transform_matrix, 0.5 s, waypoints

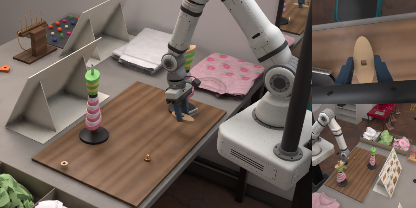R 383 105 87, -24 -5 -97, -18 98 0, 37. Camera -638 1394 1144, 57 -63 -52, -73 -69 4
matrix: -0.953 -0.181 -0.244 0.383 -0.175 0.983 -0.046 0.105 0.248 -0.001 -0.969 0.087; gripper: 0.037

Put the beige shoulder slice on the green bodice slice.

matrix: -0.920 0.309 -0.242 0.477 0.299 0.951 0.077 0.213 0.254 -0.001 -0.967 0.216; gripper: 0.028
